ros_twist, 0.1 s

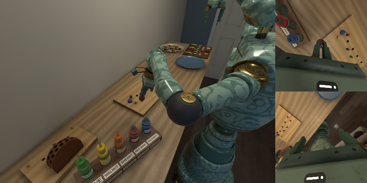R 310 -302 461, 0 0 -100, -56 -83 0, 110. L 441 350 202, 26 17 -95, 60 -80 2, 9. Base. Camera 131 814 653, 47 -64 -61, -82 -58 -2

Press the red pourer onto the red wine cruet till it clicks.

right_twist: {linear: {x: 0.000, y: 0.000, z: 0.000}, angular: {x: 0.00, y: 0.00, z: 0.00}}
right_gripper: {position: 0.110}
left_twist: {linear: {x: -0.082, y: 0.217, z: 0.040}, angular: {x: 0.02, y: 0.00, z: 0.42}}
left_gripper: {position: 0.000}
cmd_vel: {linear: {x: 0.000, y: 0.000}, angular: {z: 0.00}}
